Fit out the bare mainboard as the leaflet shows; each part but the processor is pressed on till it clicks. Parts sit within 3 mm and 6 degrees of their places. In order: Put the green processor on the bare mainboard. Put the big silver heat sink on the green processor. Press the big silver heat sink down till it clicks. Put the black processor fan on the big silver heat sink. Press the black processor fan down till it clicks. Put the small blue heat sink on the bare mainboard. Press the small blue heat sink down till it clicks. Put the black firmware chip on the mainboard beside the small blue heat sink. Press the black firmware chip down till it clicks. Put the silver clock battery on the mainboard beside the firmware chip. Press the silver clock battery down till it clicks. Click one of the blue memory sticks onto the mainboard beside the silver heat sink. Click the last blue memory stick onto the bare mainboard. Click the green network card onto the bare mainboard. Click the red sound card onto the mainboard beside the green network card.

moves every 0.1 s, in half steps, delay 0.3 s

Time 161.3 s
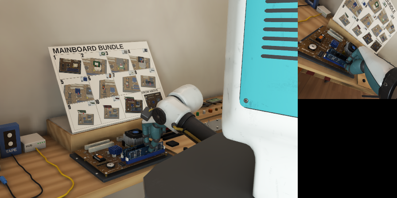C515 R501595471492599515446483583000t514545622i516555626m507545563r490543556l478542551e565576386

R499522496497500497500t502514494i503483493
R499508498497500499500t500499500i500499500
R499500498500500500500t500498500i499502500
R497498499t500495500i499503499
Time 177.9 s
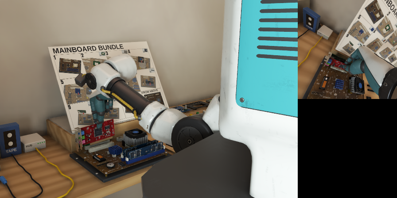C515 R461580483494600506449492586000t515540624i517552626m507545563r490542556l478542551e526559402

R500506500
R500502500
R499502498
R499504496
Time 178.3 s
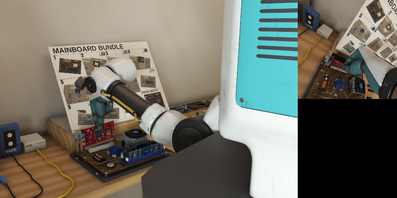C515 R461583484495600507449491586000t515540624i517552626m507545563r490542556l478542551e526559402

R499504496
R501502497499500503500
R504502499496500506500
R504502501494500506500
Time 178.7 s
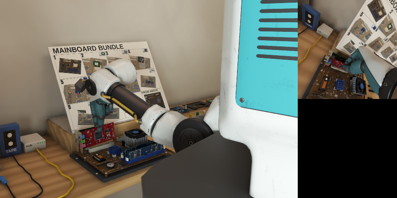C515 R461584484495600507449491586000t515540624i517552626m507545563r490542556l478542551e526559402

R504500501496500506500
R502498499498500505500
hold
hold
